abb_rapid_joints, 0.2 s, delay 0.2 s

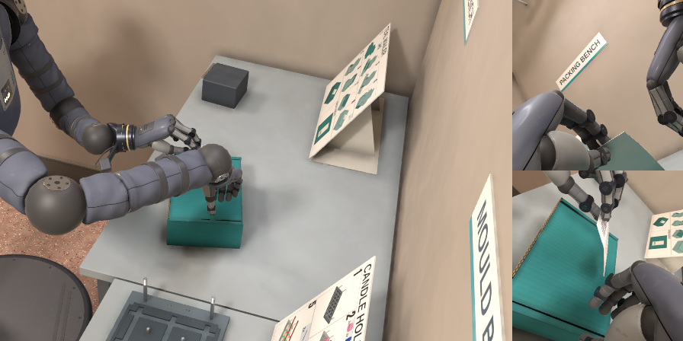R joints 90 50 -98 87 117 -53 -51, 578 -189 896, 6 0 -100, 23 97 2, 30, tips 15 25 124, 21 69 126, 4 69 126, -13 70 122, -27 72 109. L joints 23 5 -61 110 -63 -65 66, 534 -62 942, 87 -6 -48, -48 3 -87, 0, tips 15 -43 124, 24 -54 125, 7 -54 125, -11 -43 56, -22 -42 51. Torso joints 630. Base. Camera 467 -1247 1838, 14 77 -62, 99 -9 11
T_ROB_R: MoveAbsJ [90.4,49.6,-97.6,86.7,117.1,-53.3,-50.8], vmax, fine, tool0;
T_ROB_R: g_MoveTo 29.6;
T_ROB_R: Set_thumb [15.1,24.5,124.3];
T_ROB_R: Set_index [20.8,68.8,125.6];
T_ROB_R: Set_middle [4.1,69.4,125.6];
T_ROB_R: Set_ring [-12.9,70.0,122.0];
T_ROB_R: Set_little [-27.2,72.2,109.4];
T_ROB_L: MoveAbsJ [22.6,4.8,-61.0,110.0,-62.6,-64.8,65.8], vmax, fine, tool0;
T_ROB_L: g_MoveTo 0.0;
T_ROB_L: Set_thumb [15.2,-42.6,124.1];
T_ROB_L: Set_index [23.8,-53.9,125.1];
T_ROB_L: Set_middle [6.7,-53.5,125.2];
T_ROB_L: Set_ring [-10.5,-42.7,55.9];
T_ROB_L: Set_little [-22.2,-41.8,50.7];
Set_torso [630.1];
Set_base [0.0,0.0,0.0];

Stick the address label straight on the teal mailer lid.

T_ROB_R: MoveAbsJ [90.4,49.6,-97.6,86.7,117.1,-53.3,-50.9], vmax, fine, tool0;
T_ROB_R: g_MoveTo 29.5;
T_ROB_R: Set_thumb [15.3,24.7,124.4];
T_ROB_R: Set_index [20.8,69.0,125.7];
T_ROB_R: Set_middle [4.2,68.8,125.2];
T_ROB_R: Set_ring [-12.9,70.1,122.0];
T_ROB_R: Set_little [-27.3,72.1,109.4];
T_ROB_L: MoveAbsJ [22.6,4.4,-61.5,109.0,-64.3,-64.2,67.2], vmax, fine, tool0;
T_ROB_L: Set_thumb [16.0,-51.6,121.0];
T_ROB_L: Set_index [22.7,-48.7,123.0];
T_ROB_L: Set_middle [5.8,-46.7,121.4];
T_ROB_L: Set_ring [-10.7,-42.9,55.7];
T_ROB_L: Set_little [-21.8,-41.8,50.5];
